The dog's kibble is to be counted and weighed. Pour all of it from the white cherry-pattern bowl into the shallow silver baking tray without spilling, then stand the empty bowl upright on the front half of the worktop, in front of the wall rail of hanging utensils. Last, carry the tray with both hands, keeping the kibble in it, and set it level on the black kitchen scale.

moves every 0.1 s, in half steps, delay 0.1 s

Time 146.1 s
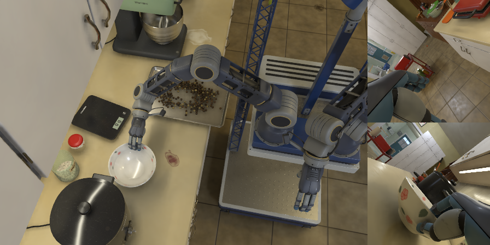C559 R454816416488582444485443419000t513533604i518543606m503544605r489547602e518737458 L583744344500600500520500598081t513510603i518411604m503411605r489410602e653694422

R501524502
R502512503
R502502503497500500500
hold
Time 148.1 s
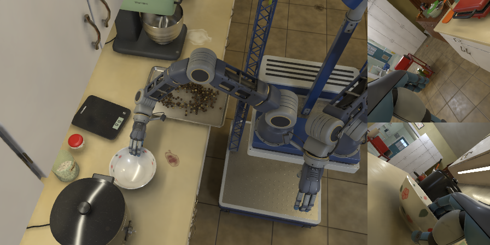C559 R454819416487581442485441421029t513518604i518560605m503560605r489560603e517739459 L582745344500600500522500598081t513509604i518413605m503412605r489412602e653694422

R504448525502502499500 L462518506501524502500t500488501i500513501m500512500r500512500
R507444535502506499500 L450524508503532500500t500497500i500499500m500499500
R508456554504516495500 L443528508503534500500t500489500i500505500m500503500r500506500
R507472572506524491500 L442528509501536502500t500496500i500503500m500505500
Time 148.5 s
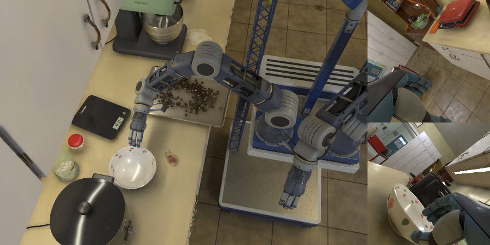C559 R455809422486581444482442421029t513518604i518560605m503560605r489560603e521733460 L573749346501600502540498592064t513498605i518423606m503421605r490423602e650694419

R507482578506530491500 L442530509501536502500t500496500i500502500m500505500
R506488581507534490500 L442530509501536502500m500501500
R508490580507532490500 L442530509501536502500t501486499i500507500m500503500
R506490581507532490500 L444530512501536502500t500500499i500502500m500502500
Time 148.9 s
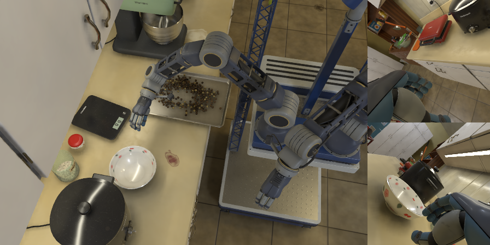C559 R456806440480585452459448425029t513518604i518560605m503560605r489560603e528726464 L560756348501600503563498577055t513493605i518425606m503426605r490427602e643696414

R505490579507534490500 L449530519502536503500t500502500
R507492578506534488500 L453530524502536503500i500498499
R506494581506532488500 L459532532502536506500
R506496581507532490500 L465534537502534509500
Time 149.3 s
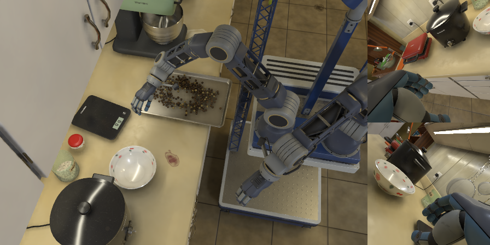C559 R457805460477590463434457438029t513518604i518560605m503560605r489560603e536720467 L547765353499600505584498554053t513493605i518428605m503428605r490427602e637699406

R505498579507532490500 L469534541502534509500
R505502579509534488500 L474536548502536509500
R505504579509534488500 L477536553503536510500
R505504579507532490500 L481536557503534510500
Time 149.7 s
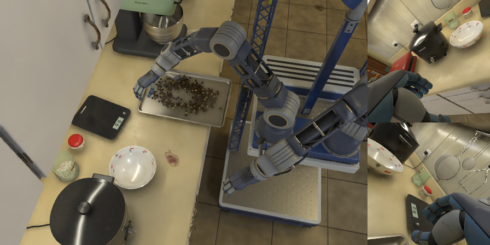C559 R459805477477594474417467455029t513518604i518560605m503560605r489560603e539717468 L540773363494600507595504530053t513493605i518428605m503428605r490427602e637701401

R505508579507532490500 L485538559501534512500
R505510579507534490500 L489538564503534513500
R505512579507534490500 L491538567504534515500
R505514579507532490500 L495538572504534515500
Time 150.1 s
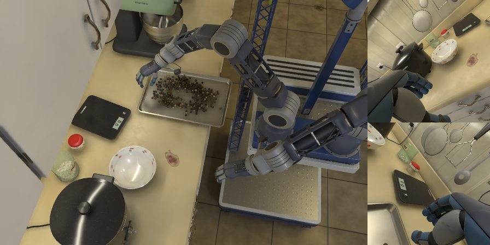C559 R460808495480597484406476476029t513518604i518560605m503560605r489560603e539718469 L537781377487598511599513504053t513493605i518428605m503428605r490427602e639704392

R505516579507532490500 L499538574504534515500
R505518579507534490500 L500538576504532515500
R505518579507534490500 L504538578505532516500
R505518579507534490500 L506540581505532516500
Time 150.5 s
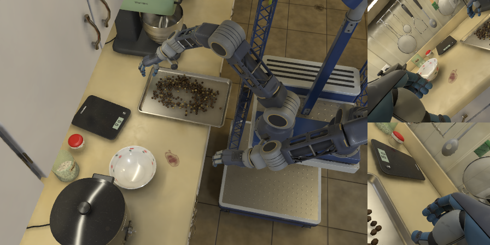C559 R461812513485599494401485500029t513518604i518560605m503560605r489560603e537721471 L537790394480596519595524480053t513493605i518428605m503428605r490427602e641712376

R504516575507532490500 L507540582503532518500
R502516569507528490500 L506538584503532518500
R503512553507522492500 L506540584505532516500
R502508536504514495500 L507540585505532516500
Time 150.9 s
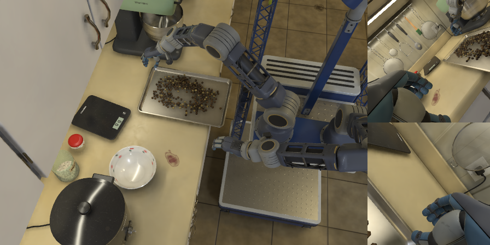C559 R462816527492600501402492520029t513518604i518560605m503560605r489560603e533725472 L538799412473592527584537459053t513493605i518428605m503428605r490427602e638729359

R502502519 L509540584505532516500
R502500509500502500500 L507540585505532516500
L507542585505532516500
L507540582505532516500
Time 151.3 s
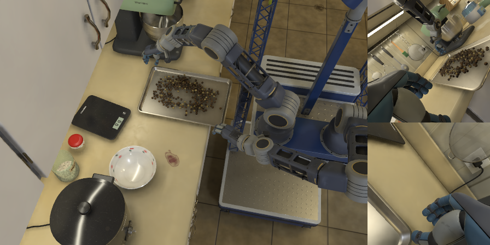C559 R462817530493600501403493523029t513518604i518560605m503560605r489560603e532726473 L540808431470587538566548442053t513493605i518428605m503428605r490427602e628749350

L508538580505530516500
L506534574504528515500
R503498500 L505526556504522512500
L504518538502514509500
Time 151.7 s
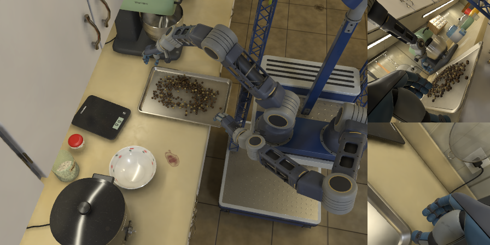C559 R462817530493600501403493523029t513518604i518560605m503560605r489560603e532726473 L541815446469583546549556433053t513493605i518428605m503428605r490427602e620763349

L505508519
R501498502 L502502506500502500500
hold
hold
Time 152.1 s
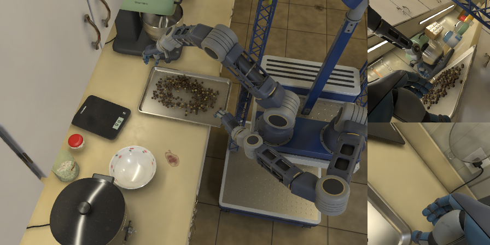C559 R462817529493600501403493523029t513518604i518560605m503560605r489560603e532726473 L541817449469582548544557431053t513493605i518428605m503428605r490427602e616769350

hold
hold
L504496502
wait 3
R504516499 L502516506
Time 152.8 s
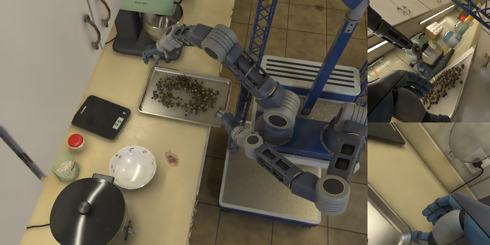C559 R462817529493600501403493523029t513518604i518560605m503560605r489560603e532726473 L541817449469582548544557431053t513493605i518428605m503428605r490427602e616769350

R506534498 L502534509
R507540500 L500540510
R506538498 L498538511
R504532499 L495532514
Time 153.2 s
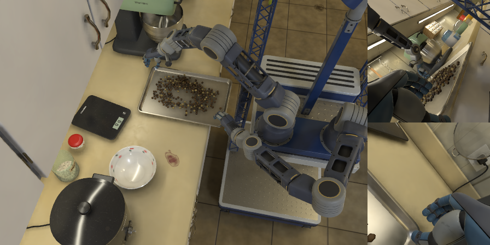C559 R463823529493600501403493523029t513518604i518560605m503560605r489560603e531728475 L541823450469582548544557431053t513493605i518428605m503428605r490427602e615774350

R503520500 L494520515
R501510502 L497510510
hold
hold
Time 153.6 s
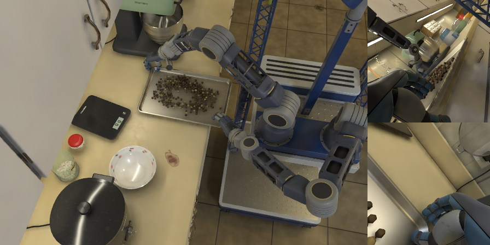C559 R463827529493600501403493523029t513518604i518560605m503560605r489560603e530730476 L540828453469582548544557431053t513493605i518428605m503428605r490427602e612779351

hold
Rt500504500i500495500m501495500r500494500 Lt500496500i500506501m500505500r500505500
hold
Ri500494500r500494500 Lt500496500i500505500m500505500r500505500
Rt500505500i500494500m500495500r500494500 Lt500496500i500505500m500505500r500505500
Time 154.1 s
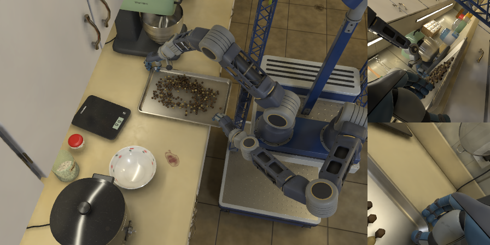C559 R463827529493600501403493523024t513519604i518556605m504556605r489555603e530730476 L540828453469582548544557431046t513491605i518433606m504432605r490431602e612779351

Ri500494500m500495500r500494500 Lt500496500i500505500m500505500r500505500
Rt499500500i500494500r500494500 Lt500496500i500505500m500505500r500505500
Rt500499500i500499500m500495500r500494499 Lt500496500i500506500m500505500r500505500
Ri500500499m500495500r500494499 Lt500496500i500506500m500505500r500505500
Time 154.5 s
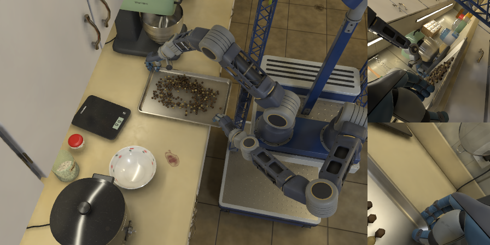C559 R463827529493600501403493523018t513521605i518552606m504551605r489550603e530730476 L540828453469582548544557431037t513487605i518437606m504437605r490436602e612779351

Rm500495500r500494500 Lt500495500i500506500m500505500r500505500
Rm500495500 Lt500495500i500506500m500505500r500505500
Rm500495500 Lt500495500i500506500m500505500r500505500
Rt500508499i500496499m500499499r500501500 Lt500495500i500506500m500506500r500505500
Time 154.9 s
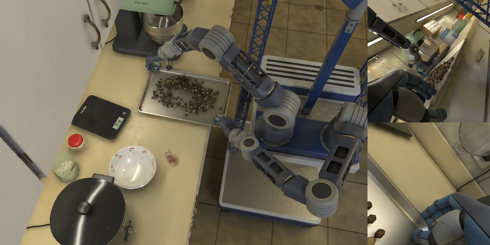C559 R463827529493600501403493523016t513520604i518553605m504545605r489543603e530730476 L540828453469582548544557431025t513481605i518445606m504443606r490443602e612779351

Rt502521494i499489496m500497497 Lt500494500i500506500m500506500r500505500
Rt503533487i499482493m500493495 Lt500494500i500507500m500506500r500505500
Rt504531485i499481492 Lt499494500i500507500m500506500r500505500
Rt500527486i499479491m501491495r500499500 Lt499494500i500507500m500506500r500505500
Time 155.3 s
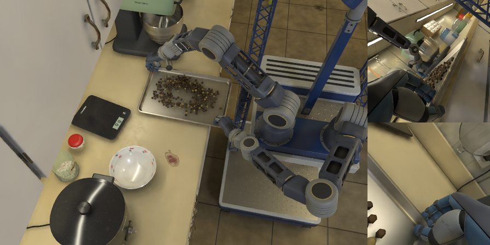C559 R463828528493600501403493523003t517532602i518550605m503543604r489544602e530730476 L540828453469582548544557431011t513475605i518452606m504450606r490449602e612779351

Rt497523488i498478490m501490495r500498500 Lt500494499m500506499r500505500
Rt496522489 Lt500494500i500502499m500506500r500506500
Rt499524487i498480491m499491495 Lt500498500i500504499m500501500r500501499
Lt501485495i499512496m500503498r500503499
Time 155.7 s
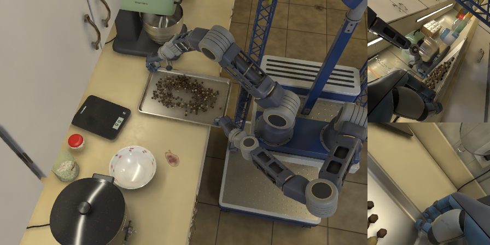C559 R463828528494600501403494523000t519534602i517550605m507543605r489542603e530730476 L540828453469582548544557431002t512471605i518455606m504457606r489453603e612779351

Lt503472487i498519492m500505496r501505498
R501498502 Lt505465479i497524487m501508494r501506497
Lt505467480r501507497
R501492502 L502490503t505466480i497524487m500508496
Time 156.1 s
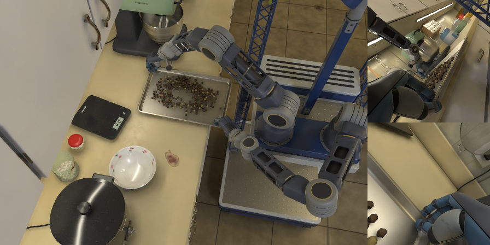C559 R463828528494600501403494523000t519534601i522550605m504543604r489542602e530730476 L540828453469582548544557431000t513468604i518457606m505458604r490453602e612779351

R503480500i495479490 L501478504t504467481i497523488r500506497
R504466499 L498468504i497522488
R504462499 L500464503
R503462500 L501462502
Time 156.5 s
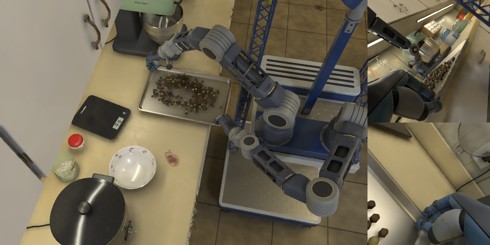C559 R464824528494600501403494523000t517536601i517551605m504544605r489542602e531728474 L540824453469582548544557431000t513470604i518459605m502460603r489454602e612775352

R501464502 L501464502t504465480i497520489m502505497r501504498
R501472502501500502500 L500474503
L501486502
R503492500t500521488m500489494 L501492502
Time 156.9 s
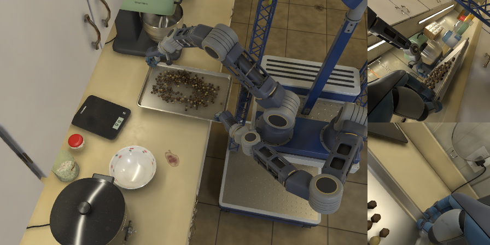C559 R464818528494600501403493523000t517536601i516551605m504544605r489542602e532725473 L540818453469582548544557431000t513470604i518459605m503460603r490453602e613770352

hold
hold
R487496493 L488496494
R472496483503500500500 L473496485502498499500
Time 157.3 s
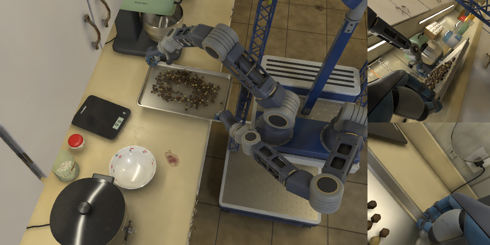C559 R463818528494600501403494523000t517536601i516550605m505544605r489542602e532726472 L539818453469582549544558431000t513469604i518459605m503460603r490453602e612770352

R456496476504500499500 L457498477
R444496470 L444498472502500496500
R432496464502498499500 L435496467e475496517
R427496460 L431496465500498500500e473492521
